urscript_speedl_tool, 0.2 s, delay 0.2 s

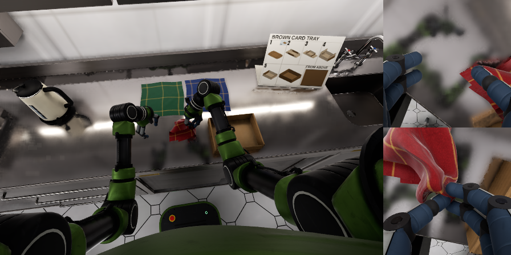R 8 773 446, 0 100 -1, 88 0 48, 0, tips 0 -4 144, 12 7 145, -12 4 147. L -202 751 405, 0 100 0, 61 0 79, 57, tips 0 38 146, 12 -37 147, -12 -37 147. Base. Camera 873, 0 88 48, 100 0 0

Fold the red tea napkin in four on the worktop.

speedl(in_tool([0.016, 0.012, -0.002, 0.08, 0.02, 0.05]), a=5) # right
rq_move(255) # right
set_thumb([0.000, 0.000, 0.000]) # right
set_index([0.000, 0.000, 0.000]) # right
set_middle([0.000, 0.000, 0.000]) # right
speedl(in_tool([-0.034, 0.019, 0.012, 0.00, 0.00, 0.28]), a=5) # left
rq_move(142) # left
set_thumb([0.000, 0.000, 0.000]) # left
set_index([0.000, 0.000, 0.000]) # left
set_middle([0.000, 0.000, 0.000]) # left
set_base([0.000, 0.000, 0.00])
